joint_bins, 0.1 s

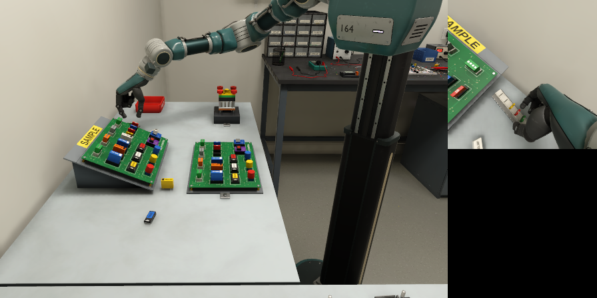R joints -23 59 20 92 42 -53 34, 418 -578 72, 0 0 -100, 81 -58 0, 18, tips 15 24 124, 15 70 126, 6 44 74, -10 40 66, -21 39 60. Torso joints 826. Base. Camera 876 420 456, -59 -68 -44, -76 65 1

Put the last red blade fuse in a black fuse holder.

140 125 120 120 117 121 141 48 128 128 128 128 128 128 128 128 128 128 128 128 128 128 128 128 128 128 128
